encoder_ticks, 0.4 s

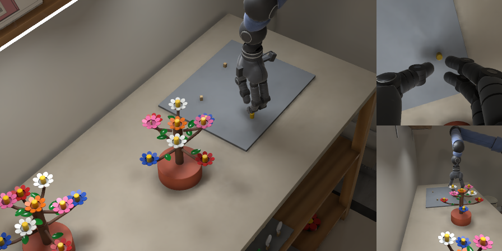R joints 116 40 -121 118 -69 13 25, 671 -208 78, -2 2 -100, -77 64 3, 17, tips 0 -20 177, 15 19 178, -15 19 178. Torso joints 551. Base. Camera 306 1153 1390, 27 -65 -71, -93 -36 -3
3370,2502,676,3389,1264,2191,2328,17,0,-20,177,15,19,178,-15,19,178,551,0,0,2048

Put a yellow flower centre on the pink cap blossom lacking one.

3363,2501,675,3387,1267,2185,2329,17,0,-20,176,15,19,177,-15,20,178,551,0,0,2048
